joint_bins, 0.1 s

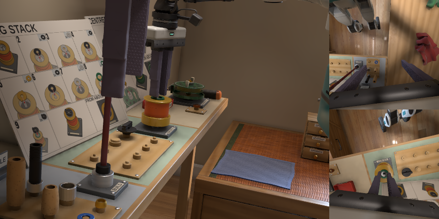R joints 93 64 -100 95 -89 83 -118, 470 -379 110, 0 0 -100, 53 85 0, 22. L joints 112 48 -97 100 106 -97 52, 454 238 265, 0 0 -100, 0 100 0, 128. Torso joints 356. Base. Camera 355 807 380, 8 -96 -26, -99 -11 10

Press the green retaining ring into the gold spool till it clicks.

127 128 128 128 128 127 128 44 128 128 128 128 128 128 128 255 128 128 128 128
